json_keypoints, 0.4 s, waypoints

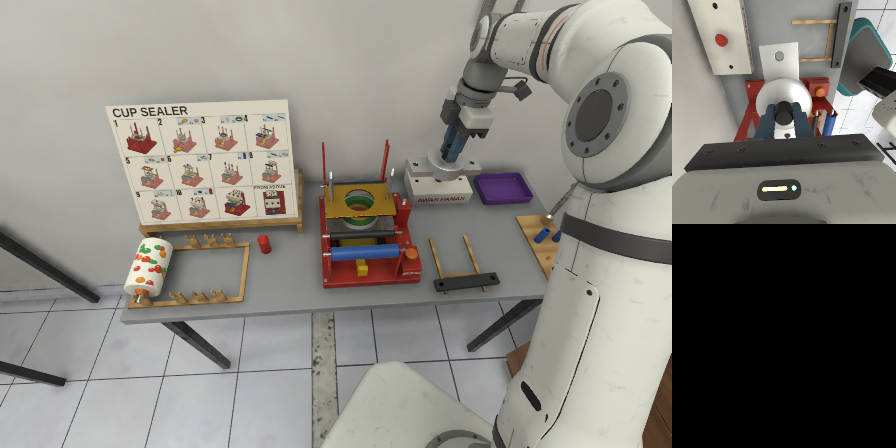R 555 307 287, -9 3 -100, -72 -69 4, 23. Base. Head 36 53. Camera -16 194 735, 48 35 -80, 59 -81 0
{"arm": {"points": [565.7, 303.3, 407.0, 571.1, 321.9, 286.6, 539.7, 291.9, 288.4]}, "base": [0.0, 0.0, 0.000], "head": [0.633, 0.933]}

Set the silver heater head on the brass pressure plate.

{"arm": {"points": [514.0, 349.3, 456.8, 513.4, 363.9, 336.8, 492.0, 343.4, 338.1]}, "base": [-0.2, 0.0, 0.000]}
